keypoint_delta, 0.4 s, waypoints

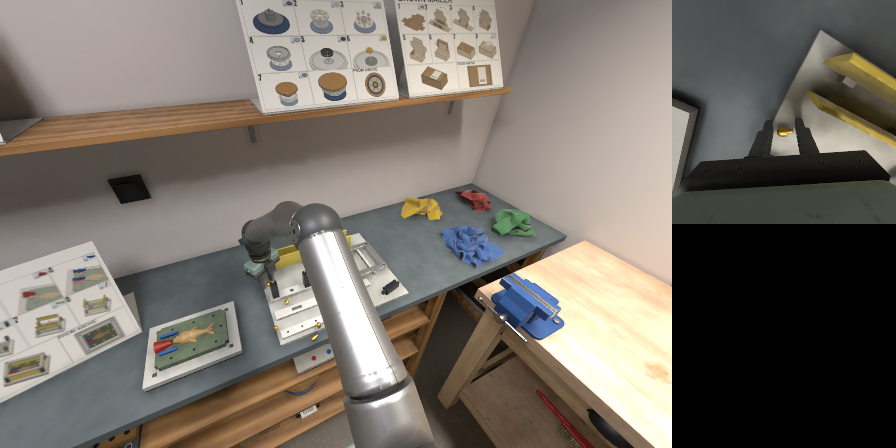R -242 719 620, 0 100 0, 55 0 83, 31. Base. Camera 1604, 0 60 80, 100 0 0

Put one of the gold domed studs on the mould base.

R501500500502500505495500495 B500500500
